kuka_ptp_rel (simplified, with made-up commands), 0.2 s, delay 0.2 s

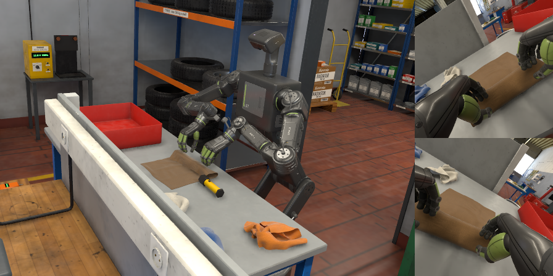R joints 46 40 -71 135 14 -88 83, 401 -76 907, 15 18 -97, 99 1 15, 21, tips 15 29 124, 21 65 125, 4 65 125, -12 66 122, -27 67 109. L joints 50 40 -77 138 14 -91 88, 383 70 907, 14 -18 -98, -99 1 -14, 22, tips 15 -28 125, 21 -65 126, 4 -65 125, -13 -66 121, -28 -68 109. Torso joints 432. Base. Camera 1341 1493 1670, -52 -78 -36, -85 53 8

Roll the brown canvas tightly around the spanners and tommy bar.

R: PTP_REL {A1 -2.70, A2 0.42, A3 -3.00, A4 -0.03, A5 -8.52, A6 1.30, A7 1.43}
R: GRIP(20.7)
L: PTP_REL {A1 -2.45, A2 0.15, A3 -3.64, A4 -0.11, A5 -8.89, A6 0.55, A7 1.86}
L: GRIP(20.3)
